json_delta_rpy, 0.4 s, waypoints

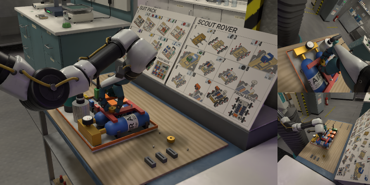R 476 -358 79, 0 0 -100, 1 100 0, 22, tips 15 28 125, 24 65 125, 7 65 125, -10 41 66, -21 39 59. Base. Camera -265 -833 535, 81 41 -42, 45 -89 0

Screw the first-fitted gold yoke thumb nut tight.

{"arm": {"position": {"x": -0.3, "y": 0.1, "z": -0.3}, "rotation": {"roll": -0.2, "pitch": -0.1, "yaw": -7.4}, "grip": 0.05, "thumb": {"thumb_x": 0.7, "thumb_y": 8.7, "thumb_z": -2.3}, "index": {"index_x": -0.8, "index_y": -4.6, "index_z": -1.2}, "middle": {"middle_x": -0.5, "middle_y": -5.1, "middle_z": -1.6}, "ring": {"ring_x": 0.0, "ring_y": 0.1, "ring_z": -0.3}, "little": {"little_x": 0.3, "little_y": -0.1, "little_z": -0.3}}, "base": {"forward": -0.2, "left": -0.1, "turn_left": 0.0}}
